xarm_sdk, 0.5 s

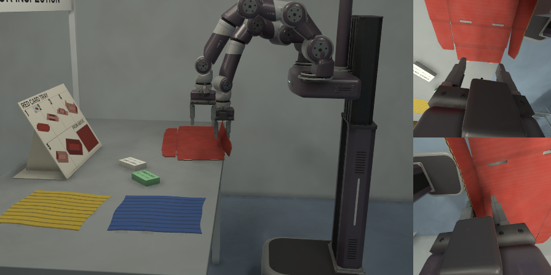R 423 69 44, 0 -1 -100, 99 15 -1, 40. L 487 225 140, 0 0 -100, -100 -6 0, 70. Base. Camera 266 2083 580, 11 -96 -26, -99 -11 1
right.set_servo_cartesian([422.9, 69.1, 43.8, -179.7, 0.3, 98.5])
right.set_gripper_position(364)
left.set_servo_cartesian([487.3, 225.4, 139.6, -179.9, -0.2, -86.8])
left.set_gripper_position(636)
base.move(0.0, 0.0, 0.0)

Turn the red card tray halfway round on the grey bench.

right.set_servo_cartesian([423.3, 69.2, 43.8, -179.6, 0.4, 98.5])
right.set_gripper_position(273)
left.set_servo_cartesian([487.3, 225.5, 139.6, -179.9, -0.1, -86.8])
base.move(0.2, 0.0, 0.0)
